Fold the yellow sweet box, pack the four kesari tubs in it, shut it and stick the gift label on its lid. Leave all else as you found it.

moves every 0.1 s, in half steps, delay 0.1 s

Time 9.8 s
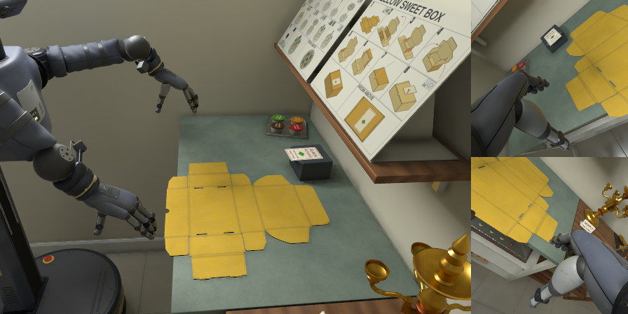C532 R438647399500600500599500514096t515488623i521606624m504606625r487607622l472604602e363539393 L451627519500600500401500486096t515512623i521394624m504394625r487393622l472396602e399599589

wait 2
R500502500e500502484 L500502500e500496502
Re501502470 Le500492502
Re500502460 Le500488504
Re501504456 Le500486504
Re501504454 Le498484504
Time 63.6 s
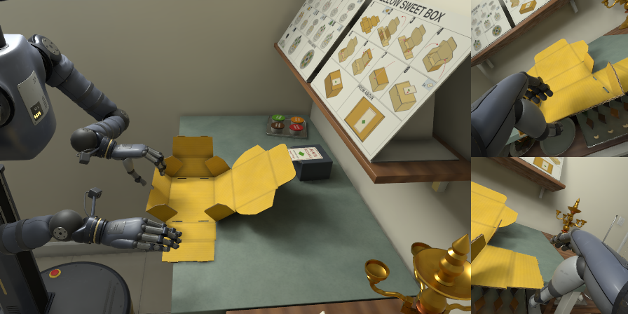C532 R455670408572568511568432473096t515488623i521606624m504606625r487607621l472604602e325666406 L436664472555583492417554486052t515487625i521420625m504420625r487419621l472417610e388657551

R505530494496522483500 L493524493501500492500
R504518498499512492500 L498516496
hold
hold
hold
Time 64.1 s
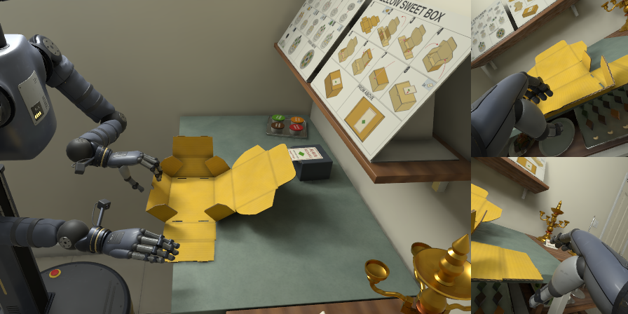C532 R456674406578562502560426468096t515488623i521606624m504606625r487607621l472604602e325667421 L435667471558581493419557486052t515487625i521420625m504420625r487419621l472417610e386658551

hold
hold
R500498502
R498498502
hold
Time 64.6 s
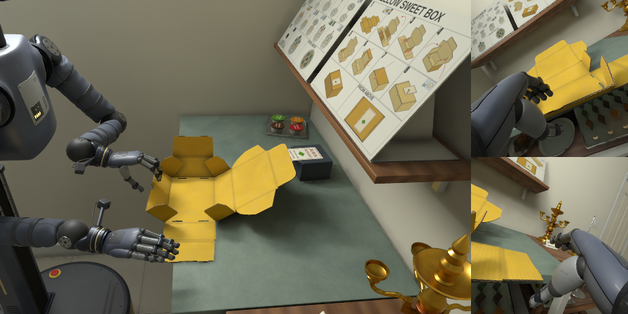C532 R456673407578562502560426468096t515488623i521606624m504606625r487607621l472604602e325667421 L435667471558581493419557486052t515487625i521420625m504420625r487419621l472417610e386658551

hold
hold
R500500500
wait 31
R508504501e506504497 L520524500500500504500
R516508502e514508498 L540550498499502506500
R520508504e518508500 L549556497
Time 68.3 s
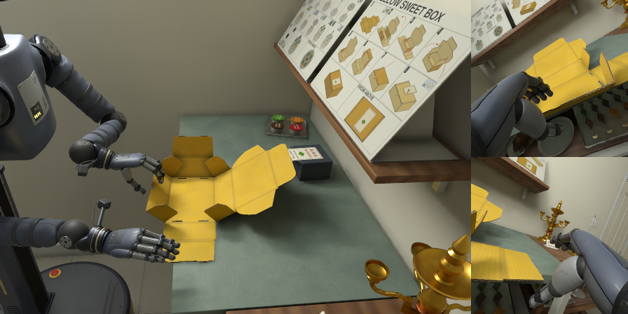C532 R457674407578562502560426468096t515488623i521606624m504606625r487607621l472604602e326668421 L439672471556583492417555487052t515487625i521420625m504420625r487419621l472417610e386658552

R518508504498502500500e516506502 L549550497500500502500
R518506502 L540540498
R518504502 L532530498
R516502502 L520526498
R516498502 L508524499
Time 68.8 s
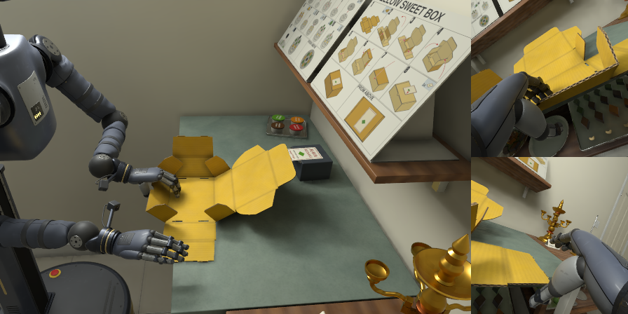C532 R462676407578562501559426468096t515488623i521606624m504606625r487607621l472604602e331669421 L449682470556583492417555487052t515487625i521420625m504419624r487419621l472417610e387658551

R518498500e515506488 L500522502
R520498500e516506484 Lm500502502
R518480500e513506477
R512458501502500500500 Lm499505502r500502500
R510446499511498505500 Lr500503500
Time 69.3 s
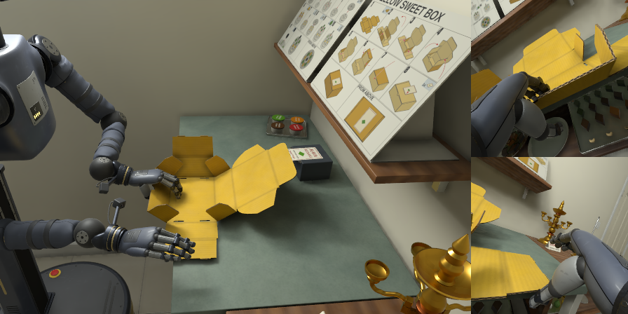C532 R466671408578562501559426468096t515487623i521606624m504606625r487607621l472604602e335671417 L449683470557582492418556487054t515487625i521420625m504416625r487417621l472417610e387658551

R512444497521494512500 Lm499507502
R514444504528490515500e538494396
R513446510534490516500e546488396 Lm500509501r500503500
R514450520538486520500t500502501e556484410
R517456530542480523500e563482422 L504518502499502508500m500510500
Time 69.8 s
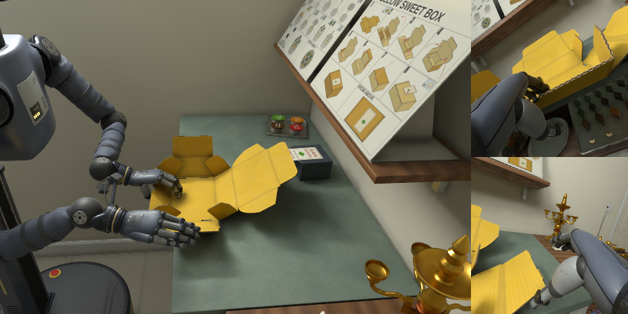C532 R468656410568569526572446456096t514486622i521606624m504606625r487607621l472604602e346669392 L449682470558581493419557487054t515487625i521420625m504416626r488419622l472417610e387658551

R521464543544476523500t501503501 L504514502498502516500m500511500
R524474551544474523500t502504501 L504510502497502528500m500511499e513490508
R532486558540472521500t503503501 L506506505498504538500m500512499
R538494561534474518500t503502501 L508504505497506546500
R534500558523478515500 L508502505496508554500r500499500
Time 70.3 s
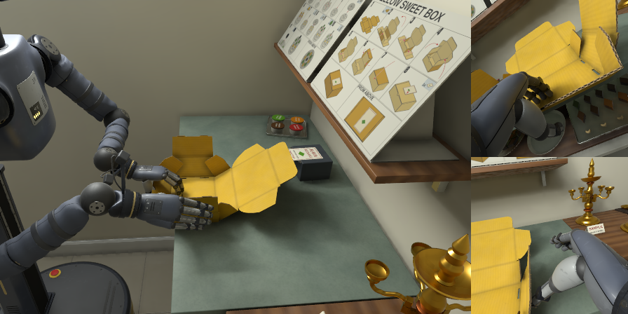C532 R474649426543562565590478461096t514489623i521606624m504606625r487607621l472604602e364664381 L450680470539592490408538488053t515487625i521420625m504419625r488421621l472417610e391655551

R526502551513484510500 L508500505496508558500m500510500
R518504536508490505500t502499500 L509500505495508560500e535472496
R512502521 L511500505495508560500r500499500e537470490
R511502509t502499500 L515500506496508558500e536472484
R511502505 L517502506496508558500m500505501e535474478
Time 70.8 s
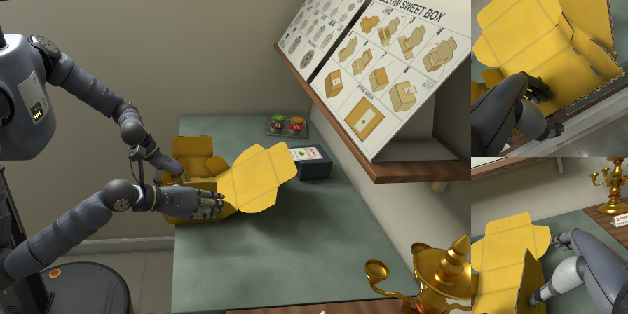C532 R478650434534560573594485468096t516488623i521606624m504606625r487607621l472604602e372664382 L452676471491599486401490495050t515487624i521420625m504425624r488420621l472417610e401647549

R514502504t501500500 L521502506496506554500t500499500m500503502
R516500502500500500500 L526502505496506550500m500499501r500497501
R518500502 L528504505497506542500m500494501
R518502502 L526504505496504534500t500498500i500496501m500492500r500494501
R516502502500500500500 L519506506498502522500i500495501m500491500r500493501
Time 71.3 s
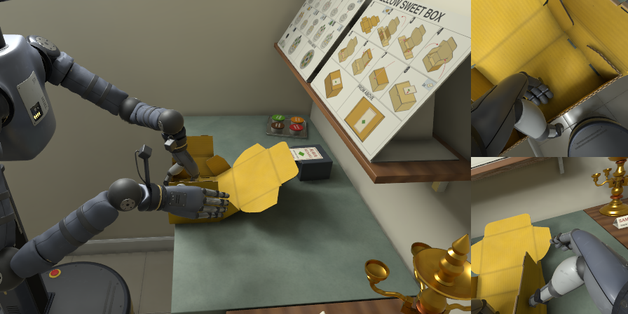C532 R481649435534559573594485468096t516488623i521606624m504606625r487607621l472604602e375664383 L457674472453587484412453500050t515490624i521423625m504426625r488423621l472417610e409640541

R514502502t500499500 L513508506t500495500i500495501m500491500r500493501
Li500495500m499492500r500493501
R506504503t500499500 L506510503t500494500m499492501r500493501
Li501495500r500493501
Lm500493501r500492501
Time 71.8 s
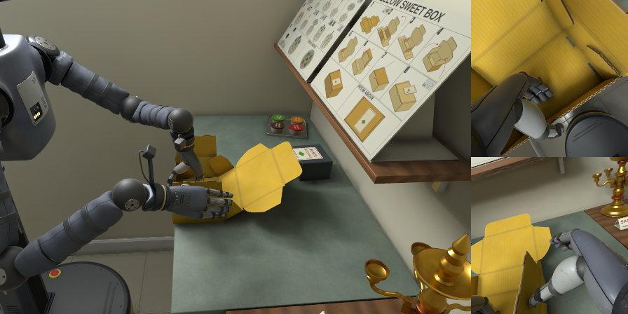C532 R483649435534559573594484469096t516488623i521606624m504606625r487607621l472604602e377664383 L459674472451586484413450501052t515488624i521420625m504421624r488421621l472417610e410639540

Lt500495499m500493501
Lm500492501
Rt500499500 Li500496500m499492502
Lt499496500r499492501
R506504501
R508506499 Lt499497501r499491501
Rt500499500
hold
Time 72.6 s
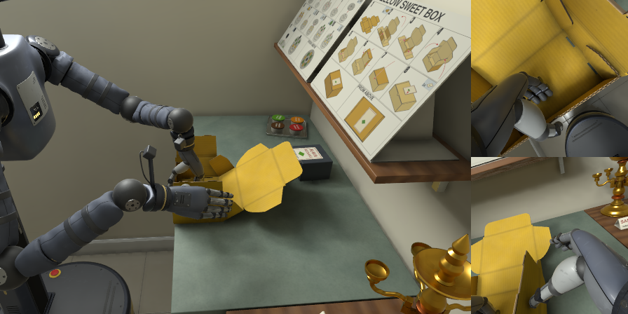C532 R483650435534559573594484468096t515487623i521606624m504606625r487607621l472604602e377664383 L459673472451586484413450500052t515486624i521418625m504420625r487420622l472417610e410639540

Lt500497500m500492502r500491500
hold
R508510505507492509500 Li500499500
R519530512525474533500t500501500e539482490
R526546517538462553500e566480505 Lm500492501
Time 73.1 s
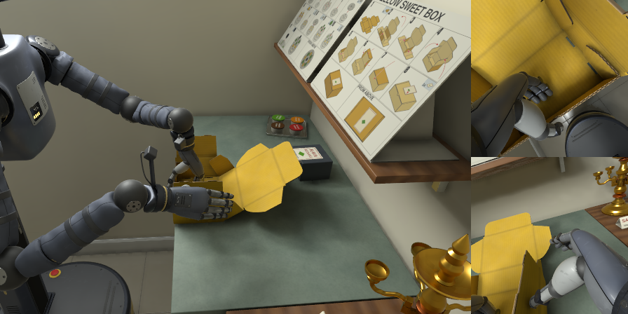C532 R483651436527558577596491473096t515487623i521606624m504606625r487607621l472604602e381662382 L459673472451586484413450500052t515486625i521418625m504420625r487419622l472417610e410638540

R537544510538480555500e562484519 Lt500498500i500501500
R546538503529508549500e550490524 Li500501500m501492501
R562532503519518546500 L502514504i500501500
R576528506515516544500t501501501 Li500501500
R576522508515506532500t501502501 L502516504i500501500r500493501
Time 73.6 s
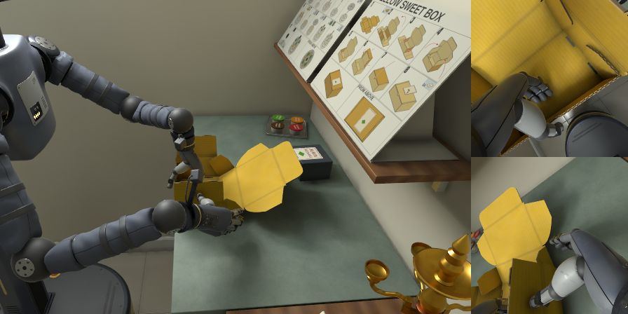C532 R495660438500537593589542483096t515487622i521606624m504606625r487607621l472604602e399657389 L459673472451586484413451500052t515486625i521419625m504420625r488418621l472417610e410639540

R561518513516496520500t501503501 L502520504t500498499
R538514520519478510500 L500522502m500491502r499493501
R519510526524462505500 L500522502r499492501
R511510525524460503500t501502500 L500524502m500490502
R511508523520464502500 Lm500489502
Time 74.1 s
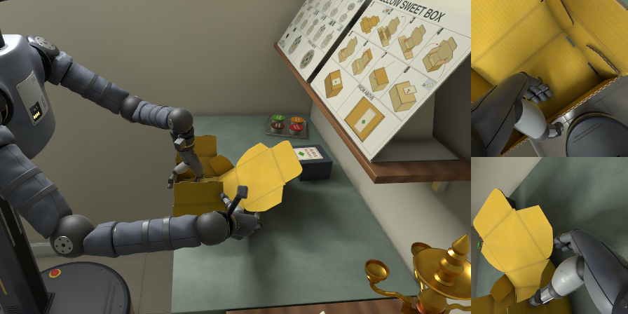C532 R504663443478518596583555509096t515489623i521606624m504606625r487607621l472604602e416645398 L459674472452586484413451500051t515487624i521420625m504422625r488420621l472417610e410639540

R494506517514472500500
R463506506507484493500 Lt499497501m500488502r499490501
R444506496504494486500t501501500 L498522504m500487502
R449500492500498480500 Lt499496501
R460494494500500478500t500501500 Li500499500m500486502
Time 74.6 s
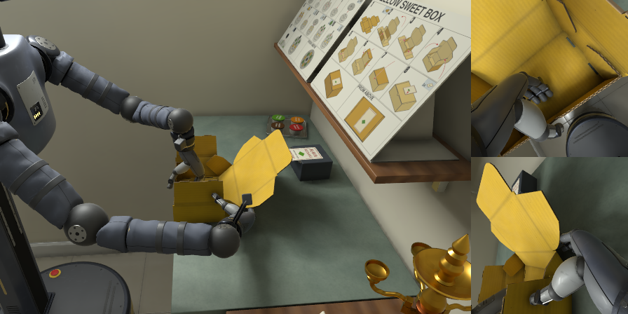C532 R495663446462512592583547529096t516491623i521606624m504606625r487607621l472604602e412649397 L459674472452586484413451500052t515488625i521420625m504422625r488420621l472417610e410639540

R464494496502500482500e450532476 Lt500495500r499490501
R466496496501500490500i501499501 Lm500486502
R470496497498504504500 Lr498489501
R478496502497510512500i500497501 Lt500494500m500485502
R485500510493520511500
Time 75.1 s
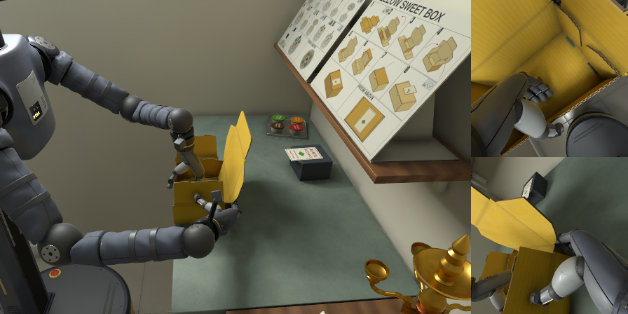C532 R485660444465516592588540526096t516492623i522605624m504607625r488608621l472604602e401656392 L459674472452586484413451500052t515488625i521420625m504421625r488420621l472417610e410638540

R490506519491526505500
R492510521490526497500i500502499 Lt500494499
R492514521493522491500m500499500r498495502 Lm501484502
R492520521493518487500i500503499
R492522519496514483500t499500500r498495502 Lr499489501
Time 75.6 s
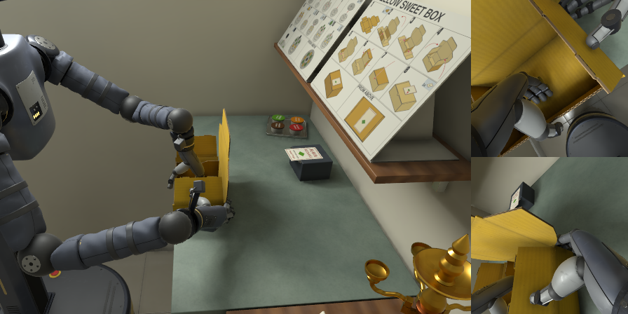C532 R483661447486523596592538504096t517492623i521604625m504606625r489609621l472604602e389663392 L459674472452586485413451500051t515486624i521420625m504421625r487420621l472417610e410638540

R494524515498510482500i500503499r498494502 Lt500496500
R497524510500506482500t497501500 Lt500497500m501483502
R499522508500502484500t496500500r498494502 Lr499489501
R499520506499500488500t494500500r499494502
Ri499498501
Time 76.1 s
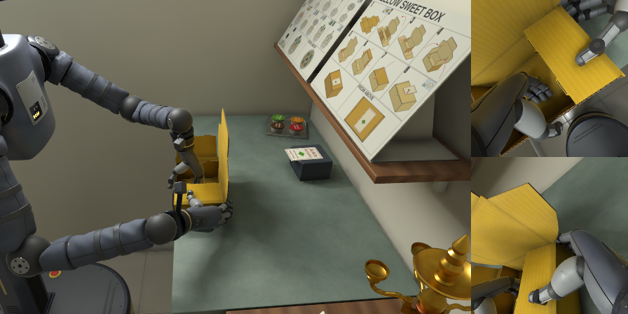C532 R482664449497526597598522497096t520493623i522609623m504606625r487607622l472604602e382666395 L459674472452586485413451500050t515486624i521420625m504421625r488419621l472417610e410638540

Rt492500499i499497501 Lt500498501m501483502
Rt491500499i499496501 Lr498488501
Rt491500499i499496501 Lm501482502
Rt491500499r500496501
Rt491500499
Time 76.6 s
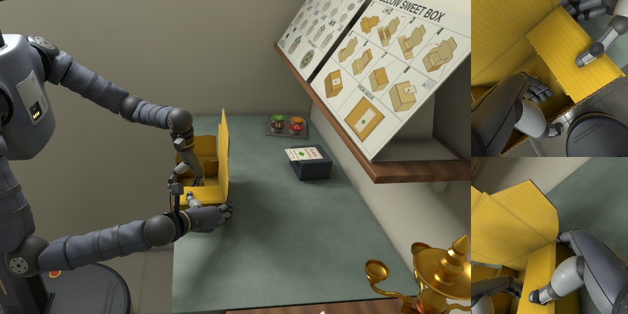C532 R482665450498526597598520497096t518493623i521606624m504606625r487607622l472604602e382667395 L459673472452586484413451500052t515487625i521420625m504420625r488419622l472417610e410638540

Rt491500500
Rt490500500i499497501
Lm500482501
Rt491500499r500496500 Lt500496499
Ri499496501 Lm500481501
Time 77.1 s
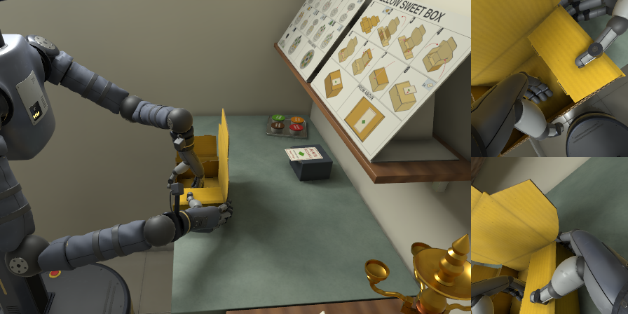C532 R482665450498526597598520497096t516494624i521606624m504606625r487607622l472604602e382667395 L459673472452586484413451500052t515487625i521420625m504420625r488419622l472417610e410638540

Ri499495502
Ri499494502r500496501 Lt500498500
Ri500492502
Ri500490502
hold
Ri499492502 Lt500498500
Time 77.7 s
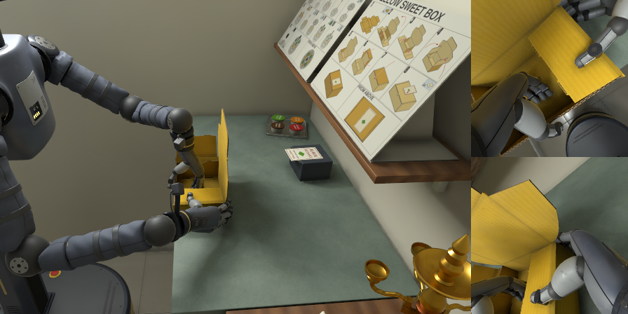C532 R482665450498525597598520497096t516493623i521602625m504606625r487606621l472604602e382667395 L459673472452586484413451500052t515486624i521420625m504419625r487419622l472417610e410638540

Ri499492502r500497502 Lm501483502
Ri499491503
Ri499490503r500498501
Ri499489503
hold
Lt500498500m500483503
Rt492501499r500499500
Lt500499500
Rr500501500
Lr499488501
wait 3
Rr500501499 Lt500497500
Rt491501500 Lt500497501
Lr500488500
hold
Lt501496500
L500524504499500506500t501497499i500502500m500494501r500501501l500505500
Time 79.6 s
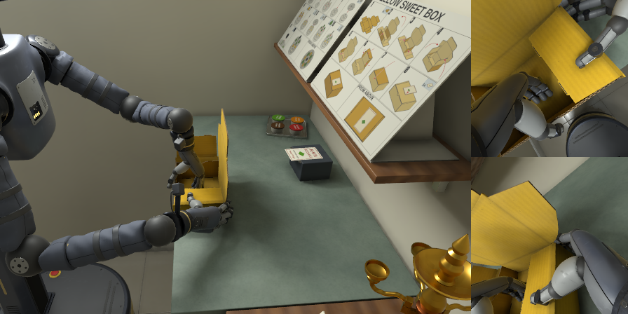C532 R482665450498525597598521497096t515492623i521603625m504606625r487607621l472604602e382666395 L459673472452586484413451500054t515488625i521420625m504420625r487419622l472417610e410638540

L500512500502496496500t500492499i500504500m500501500r500505500l500506500
L500496498508492483500t500488499i500507500m500503500r500506500
L498478496511488457500t501490500i500504500
L497464494510490429500t501501500i500496500m500498500r500496500l500495500
Ri499492501 L489458491510492411500t500506500
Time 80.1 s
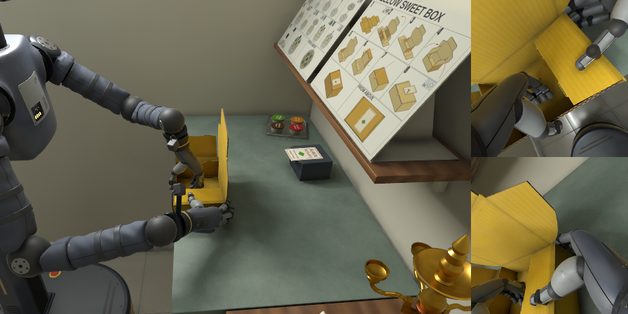C532 R483665450498525597598521497096t515490623i521600626m504606625r487607621l472604602e382667395 L460671471476596488404474491043t515482624i521425625m504423625r488425622l472422610e408641544

Ri499493501 L483456486511490405500t500505500e481516522
Rt493504500i499495501 L478464477511490405500t500502500e486516500
Ri499495501 L475474467510490409500t501500500e490518479
Rt494504500i499495501 L483488454509494441500t500499500
Rt495503500i499496501 L500502446506500481500
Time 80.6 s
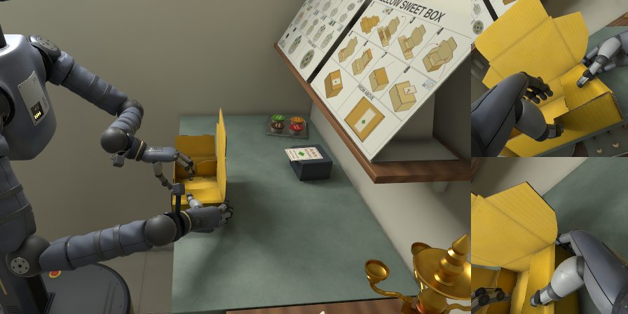C532 R482665450497525597598521497096t515490623i521597626m504606625r487607621l472604602e382667395 L458661466557582498419556485054t515488624i521420625m504419625r488419622l472417610e405645542

Rt496503500 L517514460501514530500t500499500
L524522481492528568500
R504506500497494506500t496503500i499496501 L519514496491524559500
R508500497496484516500 L510506501495512528500t501497500
R511498487500472520500t498501500 L504502500
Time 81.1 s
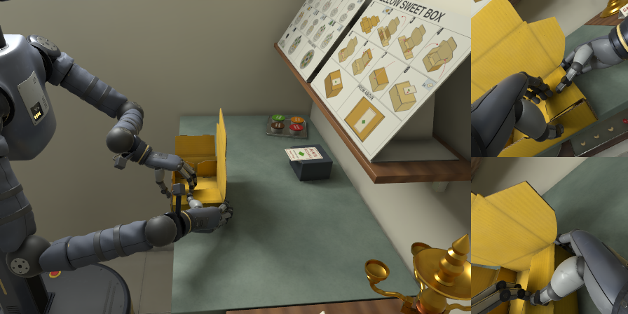C532 R483665450493526596597524500095t514492623i520598626m504606625r487607621l472604602e386665394 L461664458528595489404528497055t515490624i521420625m504419625r488419622l472417610e407643540

R512498479506462517500t500501500i499498500 Lt500495500
R513502477509454507500t502496500i500500499
R513506477509448495500t502496500i500501499 Lt500494500
R506512481507460473500t502496500i500499500 Lm499501500
R497518490507480453500i500499501 Lt500494500
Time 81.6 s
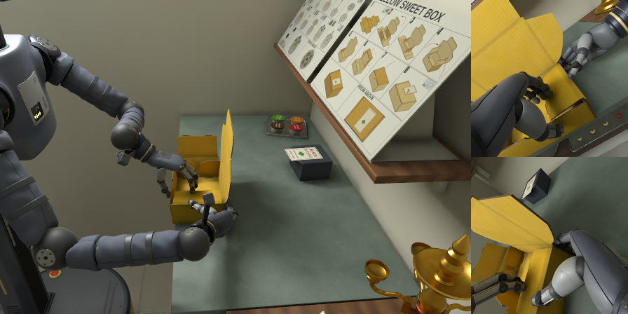C532 R484665444455521587588527539096t514489623i520599625m504606625r487607621l472604602e405654393 L461664458527596489404527497054t515488624i521419625m504419625r488419622l472417610e407643540

R490522499506498448500i500497501 Li500501500
R492522503507512455500i500495501 Lm500501500
R495518508504516468500
R497512508498516482500i499494501 Lt501495499
R497504506497512492500i499493502 Lt501494499
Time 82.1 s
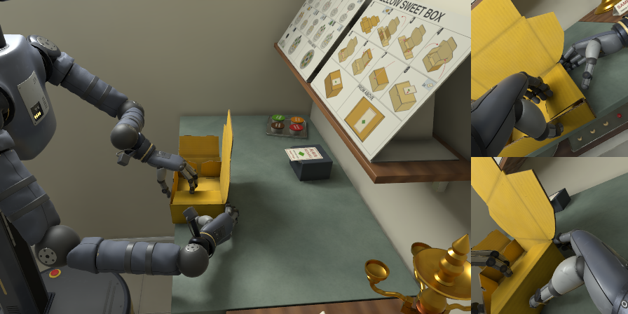C532 R484670444468532589593490536096t515488623i521599626m504606625r487607621l472604602e397660396 L461664458527596489404527497053t515488625i521419625m504419625r488419622l472417610e407643540

Ri499495501
R498502502i500494501
Ri500496501
Lt501494500
hold
L506506501494502515500i500501500m501501499
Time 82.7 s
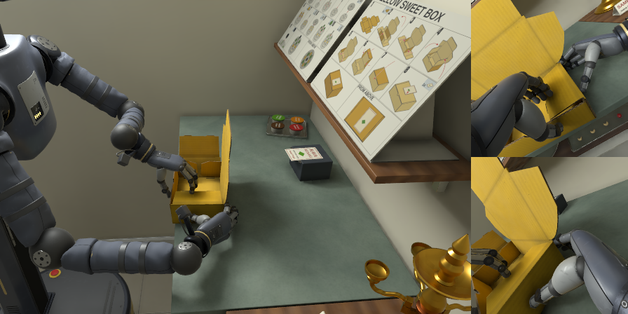C532 R484671445473534590594488533096t515488623i520598626m504606625r487607621l472604602e396661396 L461664458527596489404527497052t515487624i521419625m504420625r488419622l472417610e407643540

L510512501488506537500
Ri501497500 L512518501487512547500
L512520497487518547500m500499501
R500504502500500498500 L511518495491524545500t501495500
R500506502501500494500 L507518491497530542500
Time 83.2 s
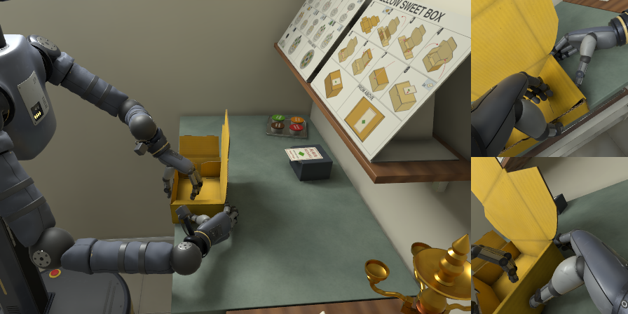C532 R483671445473534590594488533096t515487623i521597626m504606625r487607621l472604602e396661396 L462668458492597479400493507052t515487624i521420625m505420625r488419622l472417610e408641540

R500506500501500494500i500497501 L506516485500528536500
L504514478500520532500
R500502500500500498500i500496501 L503512476501506528500
R500502502502500498500t500501500i500495501 L503510472499494524500i501500501e516480464
R500502504502502498500i500494501 L503506474498492516500e515478474
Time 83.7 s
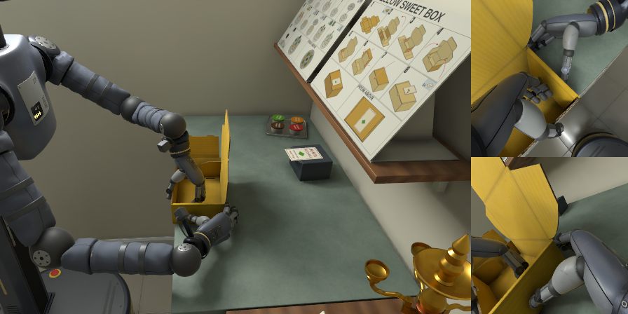C532 R484671445474535590593485533096t515487623i521598626m504606625r487607621l472604602e396661397 L461671453460590482409464521052t515487624i520421625m504420626r488419622l472417610e413635532

R499502506502506498500i500494502 L501504474e512480481
R497504508i500494502 L501504474t501493500i502495501e510484487
R495504509502506500500t502506502i500497500 L499502474498502500500e507488489
R497506512t502507503i500498500 L499502472498502496500i503492501e505490492
R496506514502506500500t503507503i500501499 L501500472497502494500t502491500i503490500e504490496
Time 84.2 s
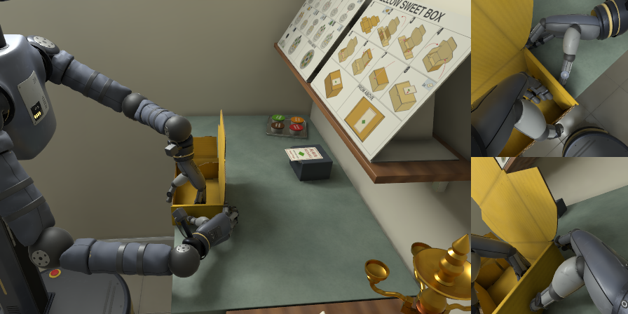C532 R484671444476534591594484530096t512484621i520594627m504606625r487607621l472604602e395662396 L462671450458589481410461517051t514489624i518426625m504420626r488419622l472417610e416631530

Rt504509503 L500498478495502489500i504489500e507488507
R494508515502506500500t505510504 L502494484494502483500t502491500i505487500e508486519
Rt506511504i501498501 L501490490494502479500i506487501e504490523
Rt506510504 L501490492494502479500i506487501e500498518
Rt506510504 L499490490496502485500i506489500
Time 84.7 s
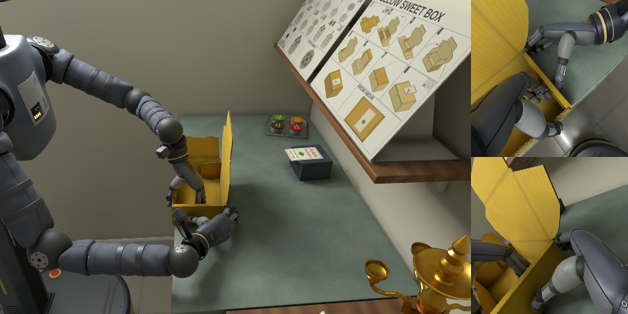C532 R484671444477534591594484529096t513486622i521599626m504606625r487607621l472604602e394662397 L463670448470593479405474517048t515483625i519421626m504420626r488419622l472417610e417629535

Rt506509503i500497500 Lt501498500i507491500
Ri500498500 L501496488497504506500i507492499
L501500488500504520500t501500499
R496504514502502500500t506509503 L501502490499496524500t500501499
R499504512502500500500i500497501 L498506496498484522500t500501500e506490485
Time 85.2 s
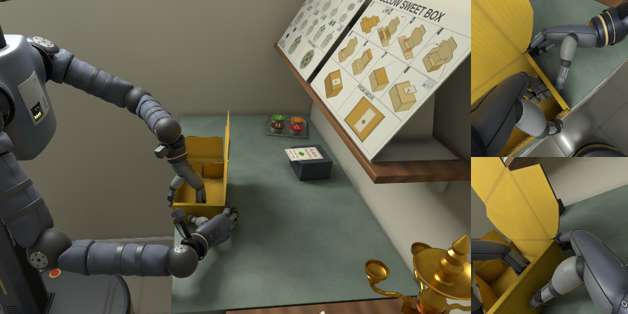C532 R484671444478534591594484529096t514487623i521599626m504606625r487607621l472604602e394662397 L463670449466592479406469516049t516483624i521419625m504420626r488419622l472417610e417628533

R499504512500498498500i500496501 L496506504497466512500t499502500
R499502510498496498500 L495500511500450498500
R499500506498496500500i500494501 L493492511507454471500i503496500
L491482505518472446500t500501500i500500501e502496504
Rt501502501i499494502 L486480496530484427500i496506501e508486487
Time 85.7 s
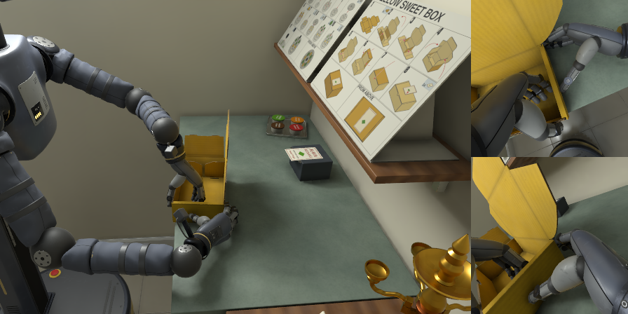C532 R484672445474535590593484534093t519493625i521597626m504606625r487607621l472604602e396661397 L463670451483594471404477482055t515486624i527412625m504420626r488419622l472417610e417628535

Rt500501500i499494502 L483480492537488418500i495507500e508486463
Rt499499500i499496501 L479482488536496413500i496506500e497506455
Rt498497499i500498500 L477484487534506411500e478542461
Rt497496499i500501499 L481490486524526432500i499501500e470558501
Rt497496499i500502499 L491496487514548465500e484528553
